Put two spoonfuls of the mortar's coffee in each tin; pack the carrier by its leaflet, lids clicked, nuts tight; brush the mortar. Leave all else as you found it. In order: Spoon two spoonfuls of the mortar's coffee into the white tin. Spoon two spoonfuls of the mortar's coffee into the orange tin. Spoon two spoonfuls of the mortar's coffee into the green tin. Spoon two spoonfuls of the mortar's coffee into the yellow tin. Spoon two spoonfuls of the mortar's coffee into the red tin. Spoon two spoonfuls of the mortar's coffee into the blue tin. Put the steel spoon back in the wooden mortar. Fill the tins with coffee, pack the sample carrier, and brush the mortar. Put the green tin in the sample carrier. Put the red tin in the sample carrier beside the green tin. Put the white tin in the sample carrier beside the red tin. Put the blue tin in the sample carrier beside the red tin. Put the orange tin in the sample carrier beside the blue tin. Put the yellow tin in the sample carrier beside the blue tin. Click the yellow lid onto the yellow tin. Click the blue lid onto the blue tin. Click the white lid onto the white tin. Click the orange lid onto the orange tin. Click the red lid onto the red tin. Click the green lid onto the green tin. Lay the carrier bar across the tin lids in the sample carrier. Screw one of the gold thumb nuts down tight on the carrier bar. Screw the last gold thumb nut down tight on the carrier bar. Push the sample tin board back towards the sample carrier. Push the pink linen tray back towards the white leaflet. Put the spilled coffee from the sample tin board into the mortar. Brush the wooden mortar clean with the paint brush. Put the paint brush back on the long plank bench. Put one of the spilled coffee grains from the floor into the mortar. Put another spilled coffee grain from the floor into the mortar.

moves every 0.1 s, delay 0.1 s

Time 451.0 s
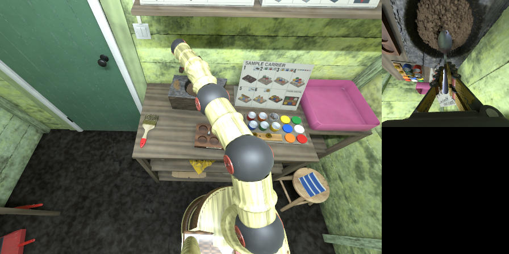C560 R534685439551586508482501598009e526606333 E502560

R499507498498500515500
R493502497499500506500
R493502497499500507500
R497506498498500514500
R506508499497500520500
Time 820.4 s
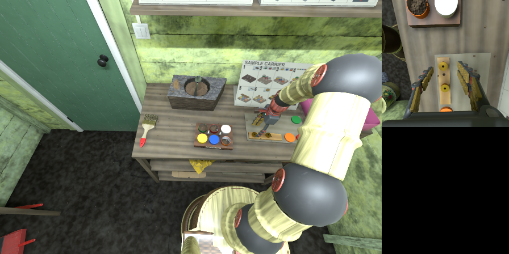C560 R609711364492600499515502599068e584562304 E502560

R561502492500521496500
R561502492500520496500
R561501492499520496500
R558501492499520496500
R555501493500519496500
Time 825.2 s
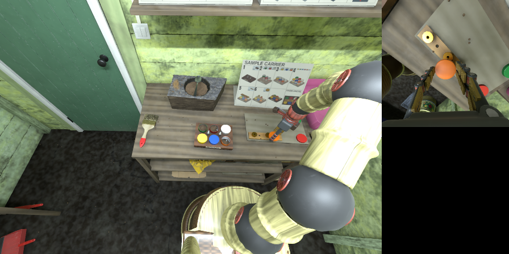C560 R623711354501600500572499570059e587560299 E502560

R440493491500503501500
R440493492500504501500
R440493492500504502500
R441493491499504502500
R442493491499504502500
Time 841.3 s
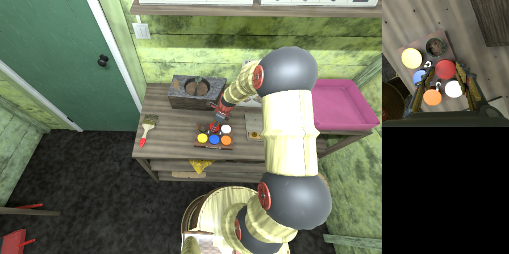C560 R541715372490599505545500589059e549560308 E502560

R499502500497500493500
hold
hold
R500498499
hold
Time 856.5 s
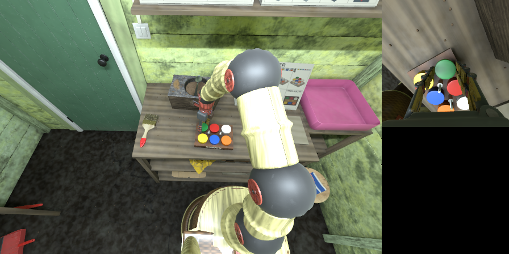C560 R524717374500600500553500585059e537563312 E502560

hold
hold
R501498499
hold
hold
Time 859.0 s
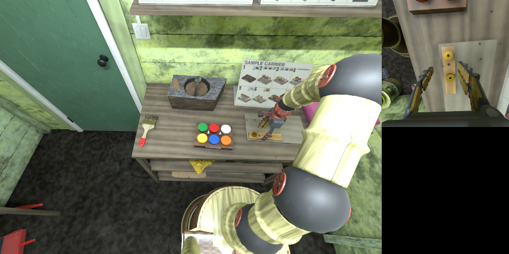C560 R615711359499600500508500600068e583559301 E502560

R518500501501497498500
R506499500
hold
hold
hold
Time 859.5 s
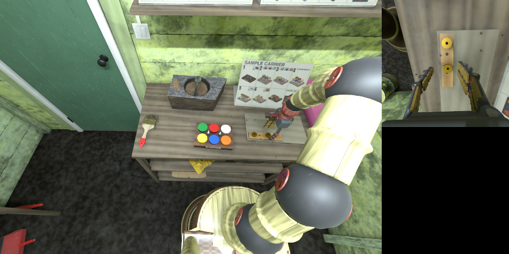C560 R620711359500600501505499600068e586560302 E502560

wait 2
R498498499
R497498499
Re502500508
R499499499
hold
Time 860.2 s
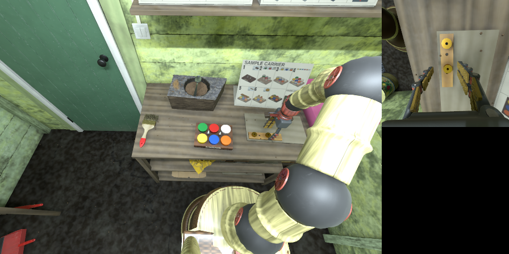C560 R619711359500600501505499600068e586560302 E502560

R498499501
R492501509506501500500
R485506517512501500500
R483511519514500499500
R484515516513500499500
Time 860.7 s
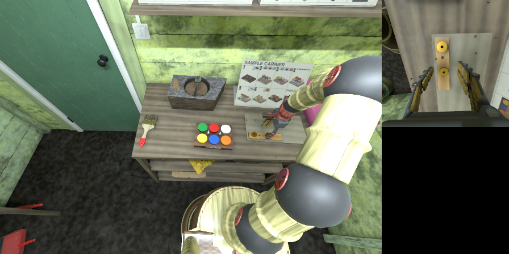C560 R615714365501599511506489599068e584561302 E502560

R491515509
R497512503503500500500
R500506500
hold
R499498499
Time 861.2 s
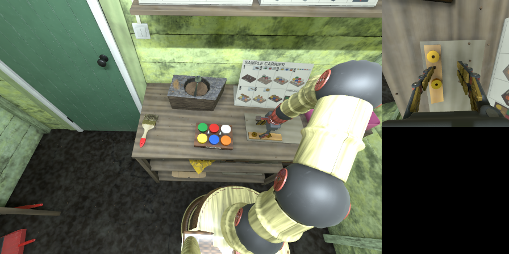C560 R612721368501598520506480598068e584564304 E502560

hold
hold
hold
R499498494
R499497488
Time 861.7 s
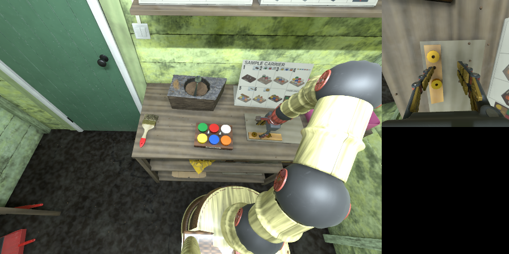C560 R612721368501598521506479598068e584564304 E502560

R499492487
R499486489
R499482493
R498482496
R499488499
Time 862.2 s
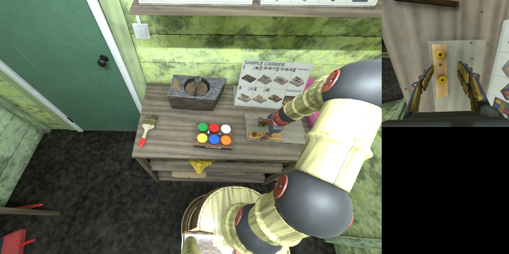C560 R612714363501598521506479598068e583559298 E502560

hold
hold
hold
R504500498497500500488
R511501497494500500500
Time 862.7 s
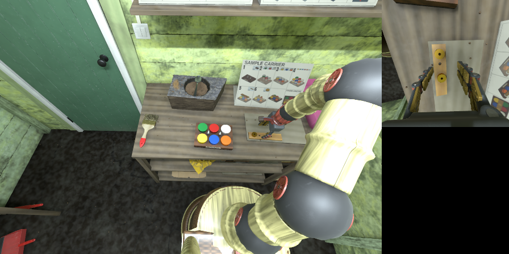C560 R613713363501598519506481598068e583558299 E502560

R519503496490500501500
R523505495487500501500
R520508495489501500500
R512510496493501499500
R504510497497500499500
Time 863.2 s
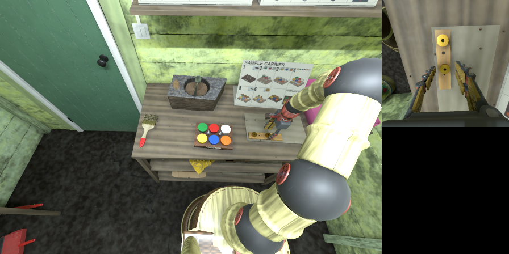C560 R623718361500600501507499600056e589565306 E502560

R500509499
R499505499
R499501499
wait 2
R499498499500500500460
R499498499500500500460
R499498499500500500460
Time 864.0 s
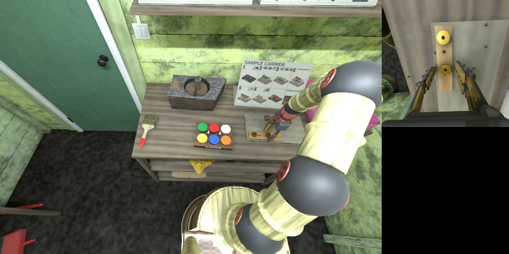C560 R623721361500600500507500600056e590567307 E502560

hold
R499499499500500500464
hold
hold
hold
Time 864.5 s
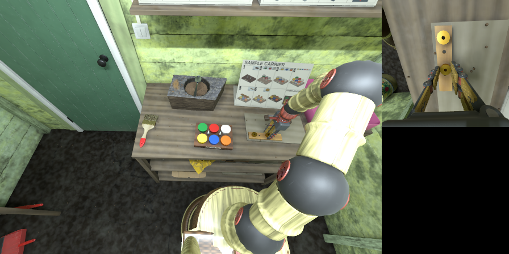C560 R623721361500600500507500600030e590567308 E502560

hold
hold
R497496499
R493493499
R491494499
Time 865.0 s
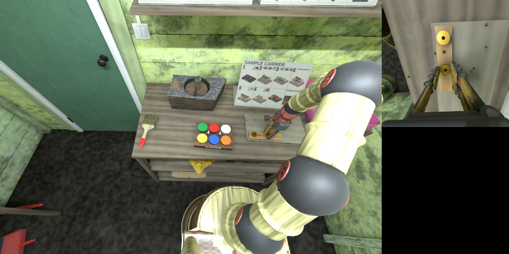C560 R622720361500600500507500600030e589566307 E502560

R492500498
R495503498
R497501499
hold
hold
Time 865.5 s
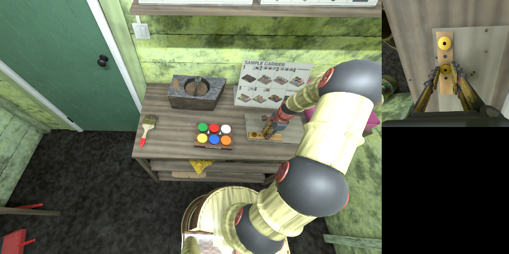C560 R620721361500600500507500600030e589566307 E502560

hold
hold
R500498500500500500526
hold
hold
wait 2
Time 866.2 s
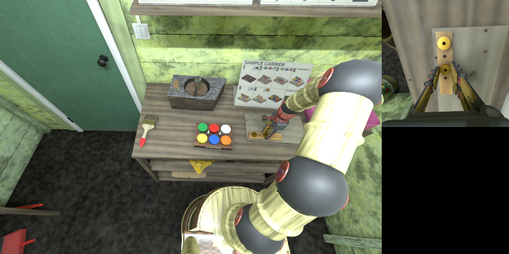C560 R620721361500600500507500600032e589566308 E502560

hold
hold
hold
hold
hold
R499500499
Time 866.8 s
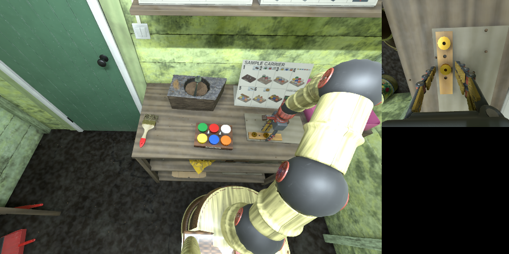C560 R620721361500600500507500600056e589566308 E502560

R499504499
R499506499
R499507499
R499504499
R499501499
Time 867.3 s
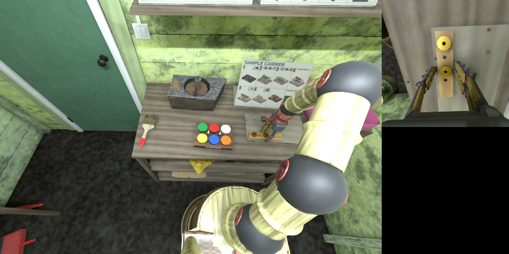C560 R620724361500600500507500600056e590568309 E502560

hold
hold
R499498499500500500469
hold
hold
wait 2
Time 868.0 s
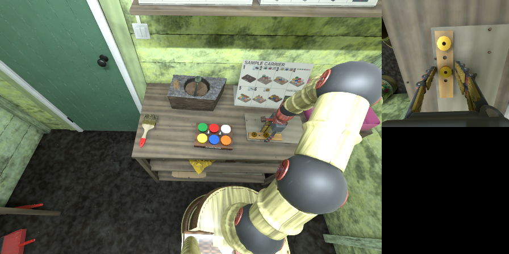C560 R620725361500600500507500600050e590569309 E502560

hold
hold
hold
hold
hold
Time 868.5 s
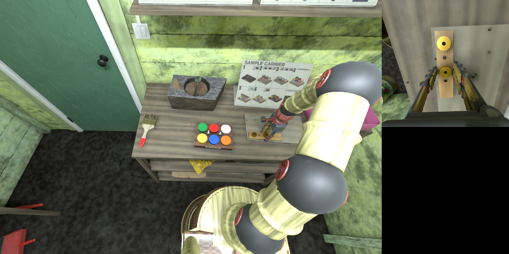C560 R620725361500600500507500600043e590569309 E502560

R499495499
R499491499
R497483499
R494477499
R485475501
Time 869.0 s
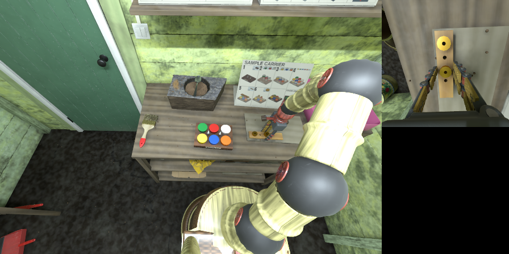C560 R618719361500600500507500600043e587565306 E502560

R472478504
R462483504500500500500
R459484505
R459484504
R460485504500501501500
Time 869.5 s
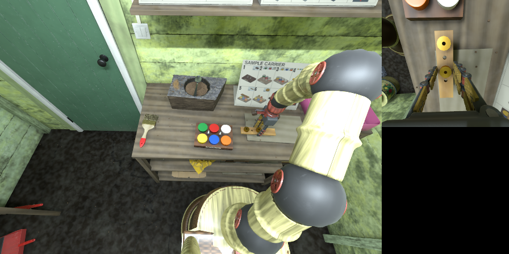C560 R602710363501600500507500600043e578558304 E502560

R460487504
R460488505
R459491504
R458494504
R458495504
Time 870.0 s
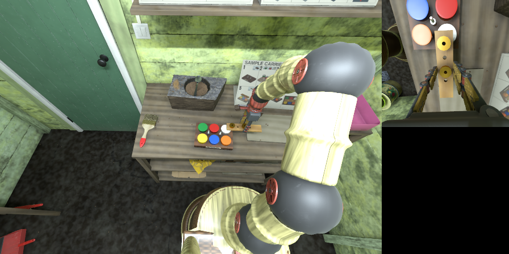C560 R578705367501600500508500600043e564553302 E502560

R459497504500501501500
R461498504
R463499504
R470498504
R481498502
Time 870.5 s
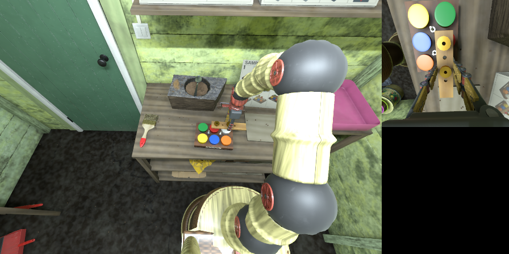C560 R558704369501600500509500600043e554553303 E502560

R491498501
hold
R500498499
hold
hold
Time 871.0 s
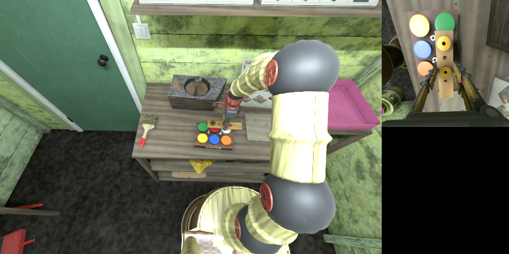C560 R555705370500600500509500600043e553553303 E502560

R501498499
hold
R503498499
hold
hold
hold
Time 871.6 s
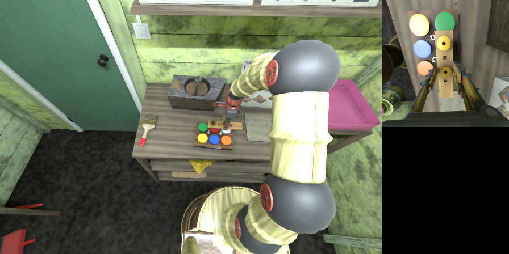C560 R555705370500600500509500600043e553553303 E502560

R496498496
R490499493
R483499489
R478499486500501501500
R476499485
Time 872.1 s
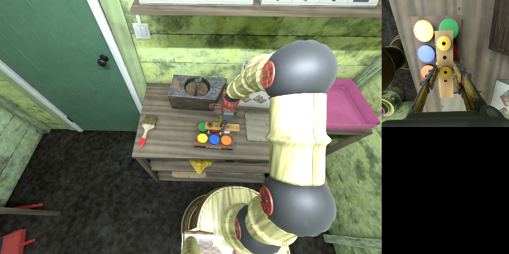C560 R548705366500600500509500600043e550552301 E502560

R477500487
R485503491
R495506495
R500506498
R501505499
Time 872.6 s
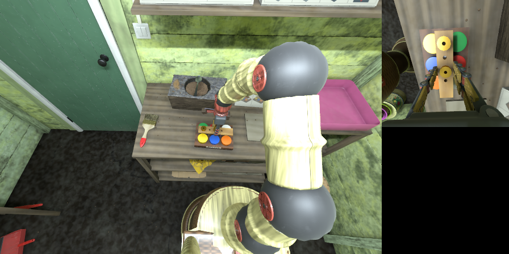C560 R542708362500600500509500600043e547553301 E502560

hold
R501499499
hold
hold
R501501499
R501505499
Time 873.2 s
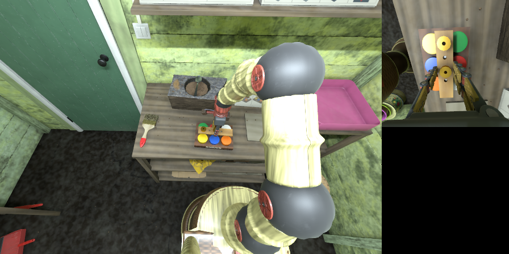C560 R541709362500600500509500600043e547554302 E502560

R501508499
R501508499
R501507499
R501506499
hold
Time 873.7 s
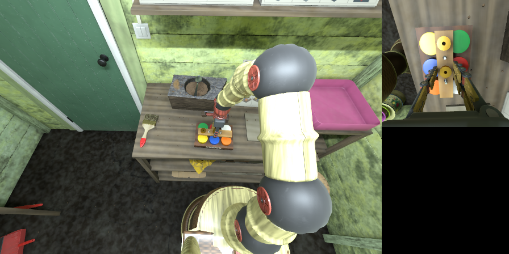C560 R541714362500600500509500600043e547557305 E502560

hold
R501500499500500500510
R501500499500500500507
hold
hold
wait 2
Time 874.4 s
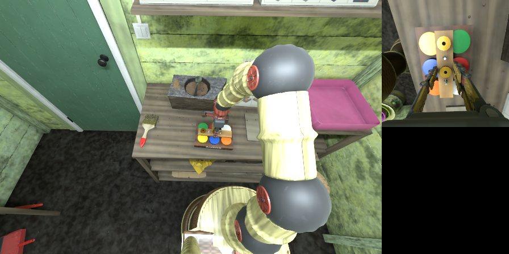C560 R541715363500600500509500600044e546557306 E502560

hold
R501495499
R501492499
R501490499
R500491499
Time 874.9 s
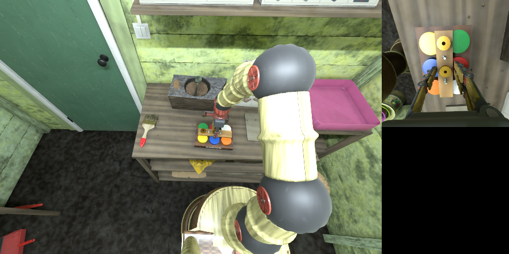C560 R542713362500600500509500600050e547556304 E502560

hold
hold
hold
R501498499500500501465
hold
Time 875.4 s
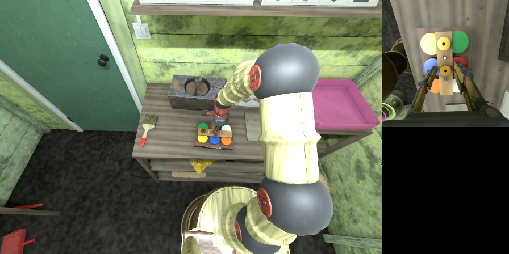C560 R541712363500600500509500600050e547555304 E502560

hold
hold
hold
hold
hold
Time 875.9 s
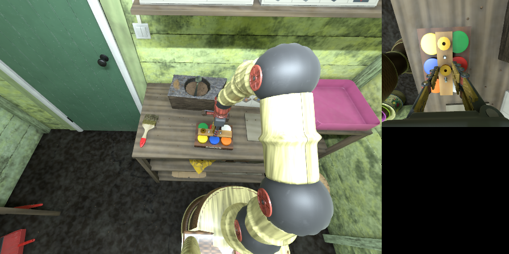C560 R541711362499600500509500600031e547555304 E502560

hold
hold
hold
R501494499
R501487499
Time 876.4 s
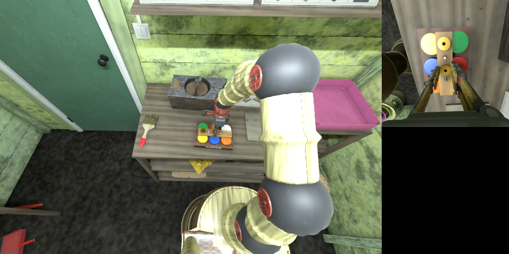C560 R541711362499600500509500600030e547555304 E502560

R502481500500496500500
R502481500500487500500
R502486500500478500500
R503493501500471500500
R503497502500467500500
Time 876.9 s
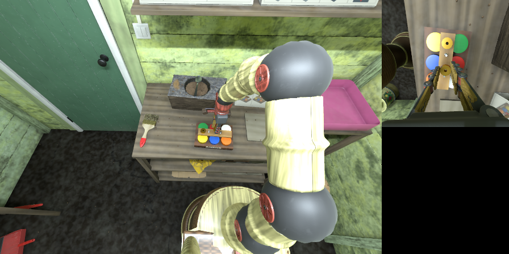C560 R542704363499600500485500599030e548551299 E502560

R503499501501465500500
R503499501501465500500
R503498500501465500500
R503498501500465499500
R504498501500465499500
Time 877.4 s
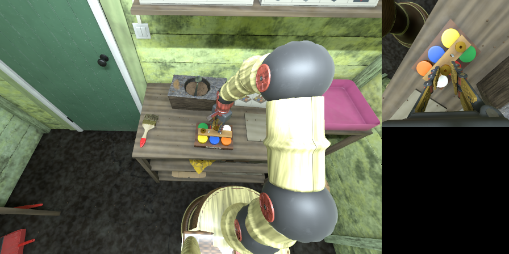C560 R543704364499600500427499569030e548552300 E502560

R503499501500465500500
R503498501500466500500
R503498501501465500500
R503498501501465500500
R503499501500465500500
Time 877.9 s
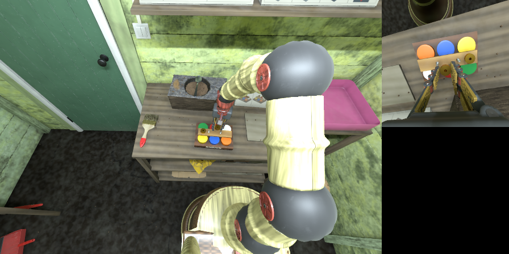C560 R544704365500600500400500509030e548552300 E502560

R503498501500465500500
R503498501500466500500
R503498501501466500500
R503499501501471500500
R503498500500480500500
